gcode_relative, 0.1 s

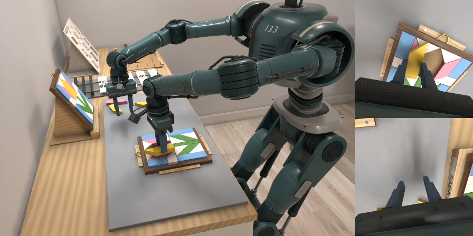R 597 -192 72, 0 0 -100, 99 15 0, 44. L 498 100 68, -1 1 -100, 17 -98 -1, 30. Base. Camera 612 993 645, -17 -87 -47, -97 22 -6

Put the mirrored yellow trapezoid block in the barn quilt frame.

T1 G91 G1 X7.9 Y-29.6 Z-2.4 A0.1 B0.0 C1.2 S43.9
T2 G91 G1 X0.0 Y-7.7 Z-1.2 A0.0 B0.0 C-2.1 S0.0
